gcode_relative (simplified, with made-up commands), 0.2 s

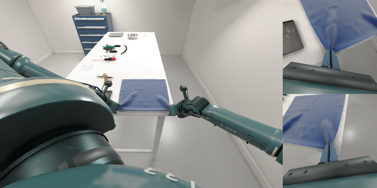R 482 247 846, 27 62 -74, 92 -39 0, 4. L 283 440 848, 56 10 -82, 18 -98 1, 4. Camera 88 61 1306, 52 54 -66, 72 -70 0

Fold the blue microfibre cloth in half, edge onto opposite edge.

T1 G91 G1 X-9.6 Y-9.7 Z28.6 A-1.8 B0.7 C-0.6 S1.3
T2 G91 G1 X-8.9 Y-8.7 Z27.6 A-1.4 B6.1 C1.2 S1.3
